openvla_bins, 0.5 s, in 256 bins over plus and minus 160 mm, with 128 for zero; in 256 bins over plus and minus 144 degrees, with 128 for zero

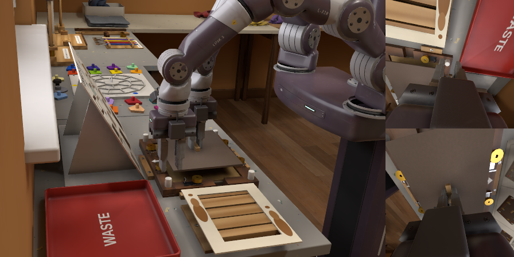R 7 39 1203, -4 93 36, -96 7 -28, 11. L -50 79 1022, -6 93 37, -95 6 -29, 26. Base. Camera 549, 6 -93 -37

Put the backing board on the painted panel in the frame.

127 130 130 128 128 128 0 128 128 128 128 128 128 71 128 128 128
